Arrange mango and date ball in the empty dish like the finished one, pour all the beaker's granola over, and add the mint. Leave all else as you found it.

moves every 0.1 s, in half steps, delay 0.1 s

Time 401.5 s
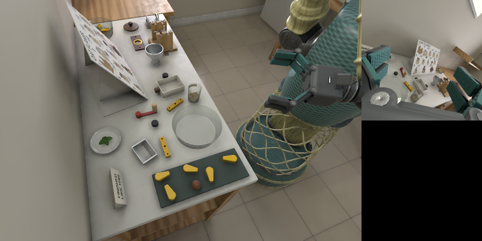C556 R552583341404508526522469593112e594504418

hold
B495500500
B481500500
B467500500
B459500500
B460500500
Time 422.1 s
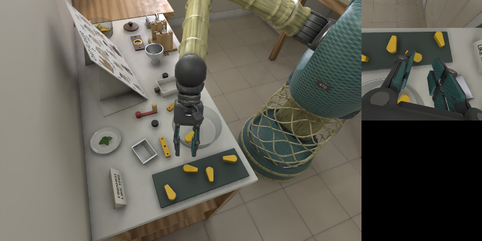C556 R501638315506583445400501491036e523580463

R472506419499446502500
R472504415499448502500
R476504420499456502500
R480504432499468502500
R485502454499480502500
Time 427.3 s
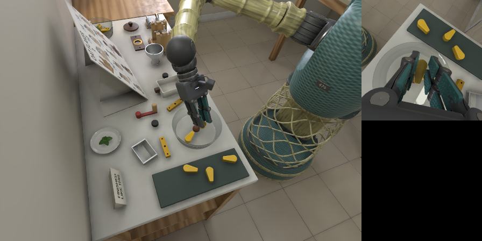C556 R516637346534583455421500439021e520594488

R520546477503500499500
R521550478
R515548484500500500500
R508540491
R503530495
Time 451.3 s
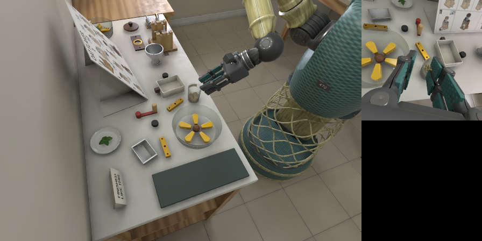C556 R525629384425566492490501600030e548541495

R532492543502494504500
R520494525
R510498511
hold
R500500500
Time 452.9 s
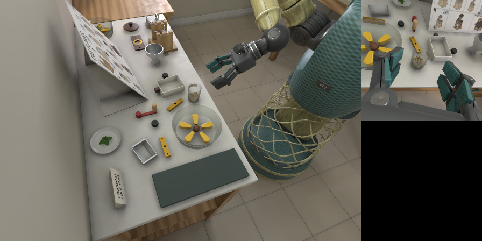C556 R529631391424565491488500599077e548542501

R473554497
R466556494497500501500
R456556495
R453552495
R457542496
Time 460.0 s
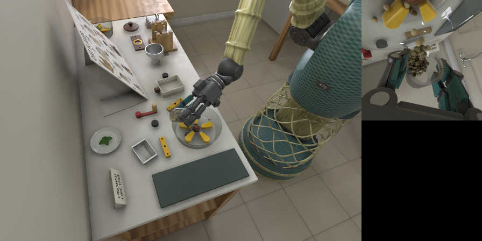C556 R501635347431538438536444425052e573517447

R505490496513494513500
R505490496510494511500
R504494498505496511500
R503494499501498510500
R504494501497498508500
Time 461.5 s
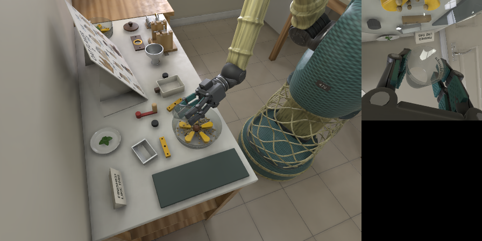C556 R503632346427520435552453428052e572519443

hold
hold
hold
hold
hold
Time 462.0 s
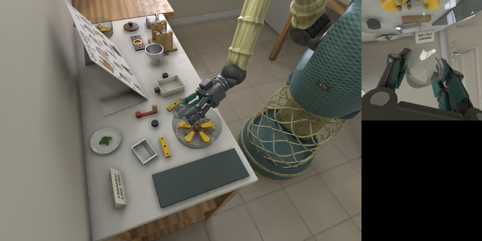C556 R503631346427520435552453428052e572519443

R500484500498504496500
R502468501492506490500
R504460508479514477500
R505462515468522465500
R503476524462528456500
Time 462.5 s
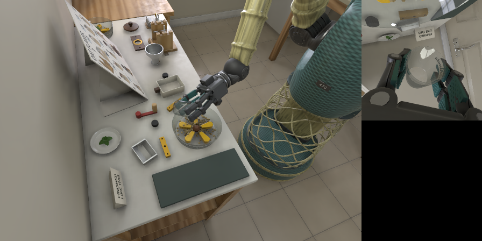C556 R504625348425523438539440430052e574515452

R506488530458530455500
R508498532455534456500
R506504530455534456500
R509508527454536458500
R509508527453538459500
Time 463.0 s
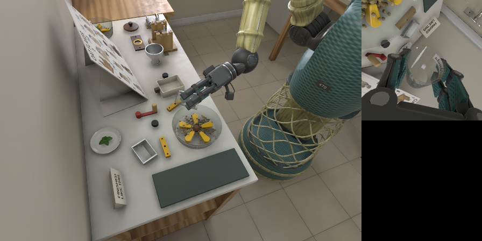C556 R505623356420534451487410458052e567519468

R507508526453538462500
R505508525455540463500
R505510525454542465500
R505508525453542466500
R505508525450542470500
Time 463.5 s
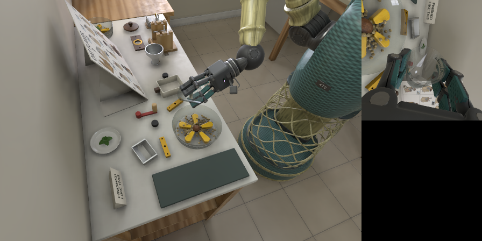C556 R507626363418545465448415513052e557528479

R507508526452544471500
R508510524454546472500
R508508524453546474500
R506510528452548475500
R506510530453548476500
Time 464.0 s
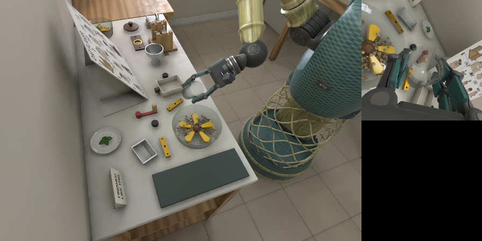C556 R509628371419554478447450569052e549537487

R509510530454548479500
R510512533454550479500
R510516543457548481500
R512526551464542486500
R512544551478524493500
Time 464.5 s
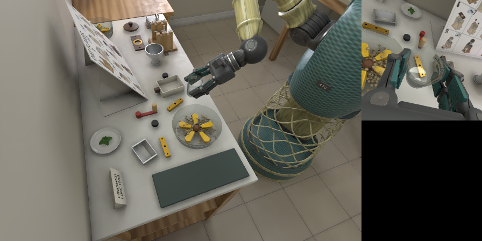C556 R511632381423563489481494598052e544546496

R510562543
R505570525501502498500
R502566508
R501548498
R503530499
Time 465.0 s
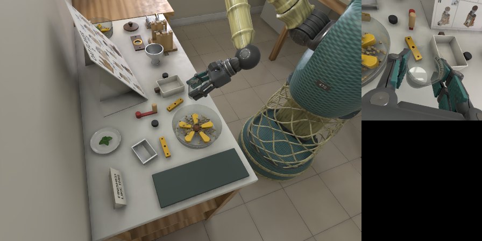C556 R512649389424564491489500599052e539553496

R503514499
hold
hold
R500502500498500499524
hold
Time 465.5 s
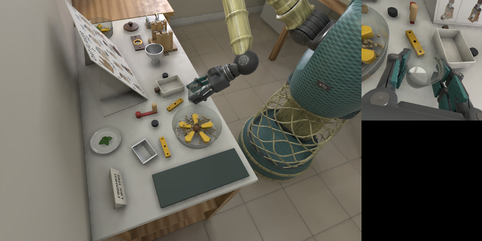C556 R512652389424564491489500599052e538554495

R500500500500500500500
hold
R509490501
R522476503
R537448503
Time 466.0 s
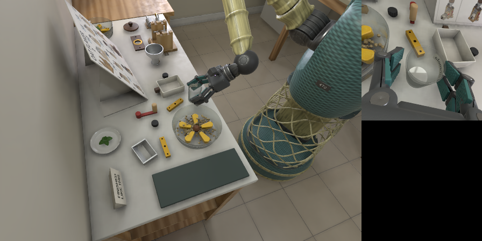C556 R514651389424565491489501599076e539553496

R546418504
R520404492500498500500
R475408469499496497500
R430430449502492494500
R403456436503488492500
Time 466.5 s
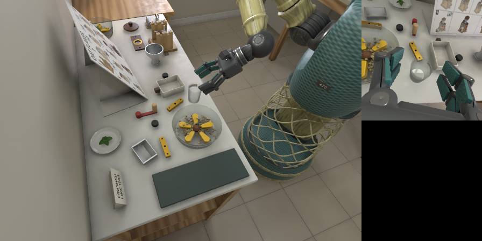C556 R515629385425566489486501599076e546545501

R392476431501486491500
R389490432501484491500
R386498433501482491500
R386504433501480491500
R387506431503480492500
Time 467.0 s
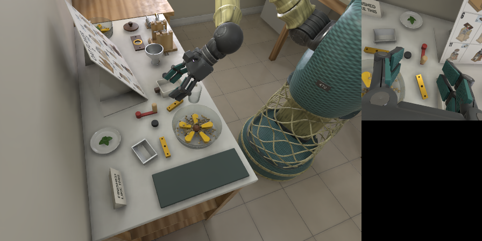C556 R486625367434573481473500596076e540550490

R389510429503480492500
R387516431503480492500
R389522432503480492500
R389528432503482492500
R390532430503484492500
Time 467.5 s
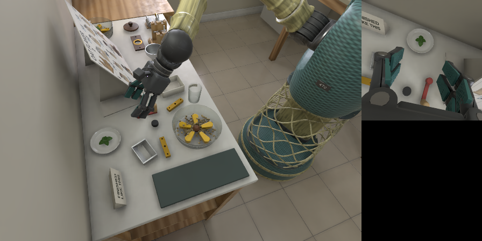C556 R458628351445579474457500590076e533558474

R400534437503486495500
R414534446501490498500
R435528460500494500500
R459520475500496500500
R480510487
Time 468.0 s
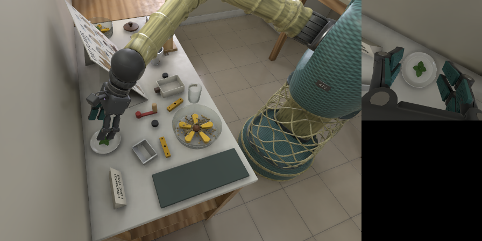C556 R432637335453583470447501585076e525576449

hold
hold
hold
hold
R499520502502498501468
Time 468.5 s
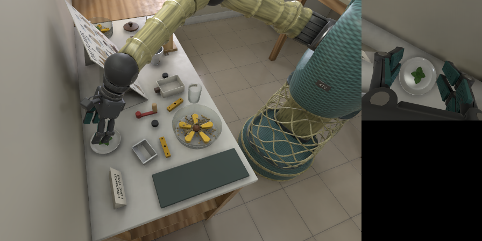C556 R430638334453583470447501585076e525577448

R497540505502494501500
R494552506502494501500
R497550505
R502544501500498500500
R501532498
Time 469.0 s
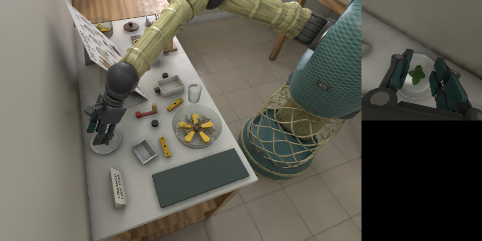C556 R429649335454583469444500583044e523582449

R500518500
hold
hold
hold
hold
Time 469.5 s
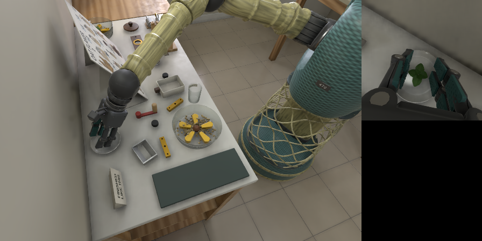C556 R429653335454583469444500583044e523583449

hold
hold
R502498497
hold
hold
R502498501
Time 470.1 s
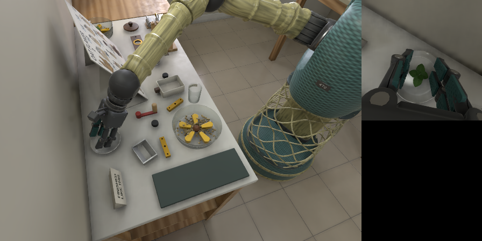C556 R429653335454583469444500583044e523583449

hold
R500498500500500500469
hold
hold
hold
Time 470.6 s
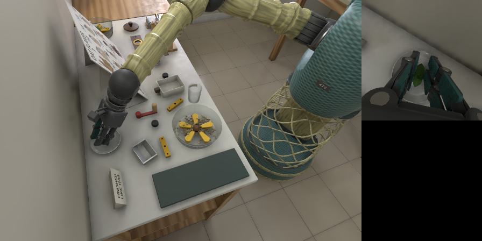C556 R429653335454583469444500583015e523583449

R503498499500500500496
hold
R500488500
R500470500
R511442502
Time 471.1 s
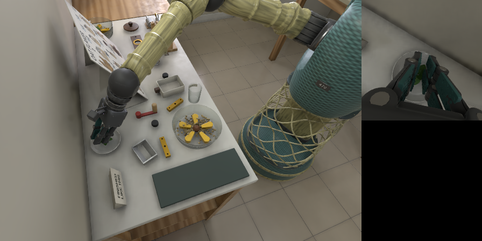C556 R429650335454583469444500583013e523582449

R526418505
R553422513
R590454523
R613482531
R624494534
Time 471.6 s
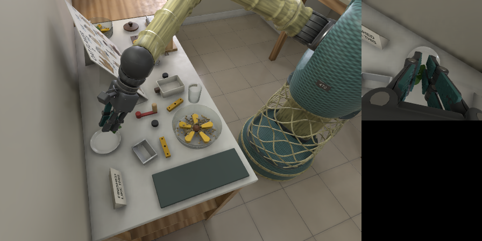C556 R447635339453583468444500583012e527568463

R625500532
R625502532
R625502532
R625500532
R626500530
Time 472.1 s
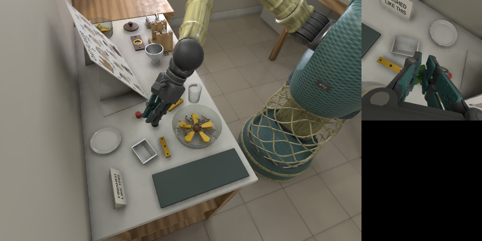C556 R481634348453582468444500583012e534557479

R628500531
R625502532e520478535
R627502533e521480530
R619502530e519478522
R607500527e518478517
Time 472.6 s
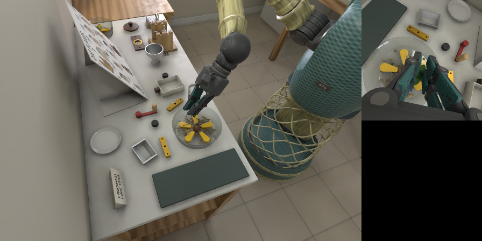C556 R515634357453582468443500582012e539550489

R584500522501502498500e513482509
R556502513
R533502508
R519502503
R512500500
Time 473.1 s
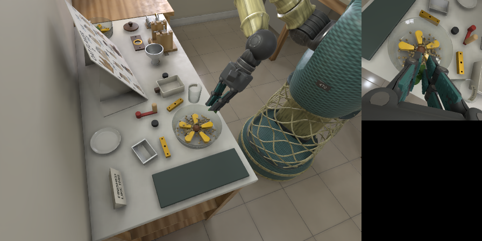C556 R529634360453582468444500583012e542547490

hold
hold
R500500500
hold
R493502496
R482506488
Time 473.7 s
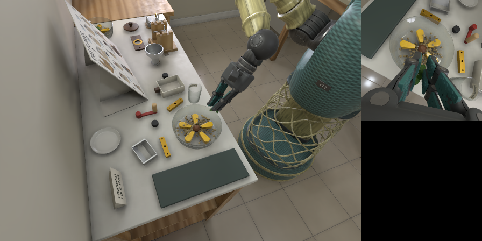C556 R529634360453582469444500583012e542547490

R468512476
R454518468
R448520463
R448522463501498498500
R454524468
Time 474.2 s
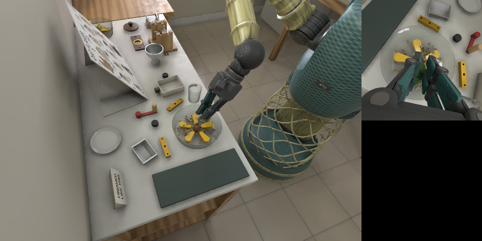C556 R517639352454583469444500583012e538550481

R468530476
R483530486497500501500
R493526496
R499516502
hold
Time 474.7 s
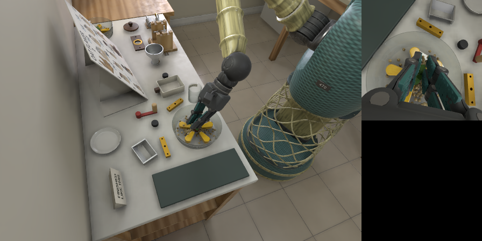C556 R512646348454583468444500583012e536553477

hold
R501500498
hold
hold
R500500500500500500540
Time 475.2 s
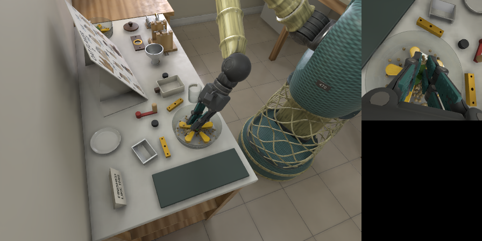C556 R512646348454583468444500583012e536553477

R500502500500500500540
R500500500500500500540
R501498498500500500523
hold
R500500500
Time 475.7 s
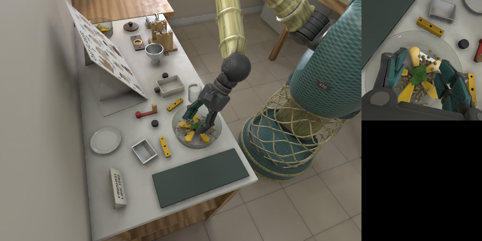C556 R512646348454583468444500583064e536553477

R500494500
R500476500
R504450501
R514426507
R528412519
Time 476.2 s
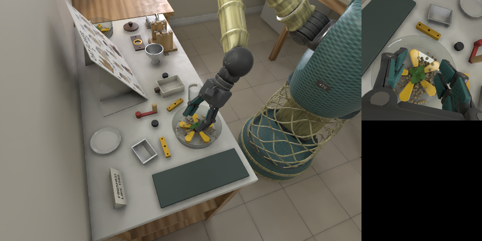C556 R513636349454583468444501583064e538550480

R550412533
R564422542
R560438540
R548452532e520486535
R532470521e512494522
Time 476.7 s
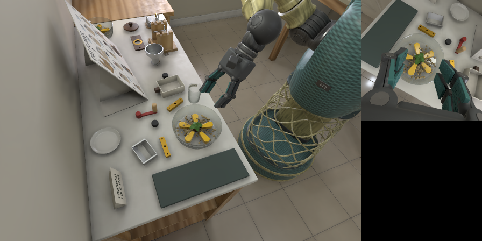C556 R527617359454583468443501582064e546543493

R517484511
R508494503
hold
hold
hold
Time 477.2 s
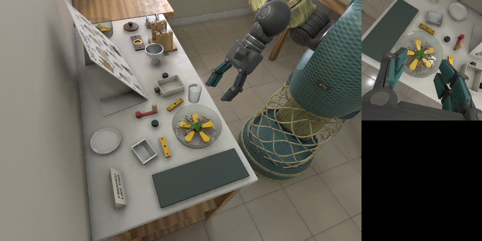C556 R529615360454583468443500582064e547542495

hold
hold
hold
hold
hold
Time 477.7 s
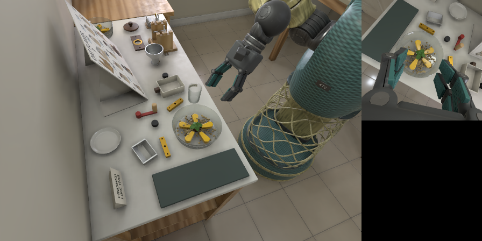C556 R529615360454583468443500582064e547542495

hold
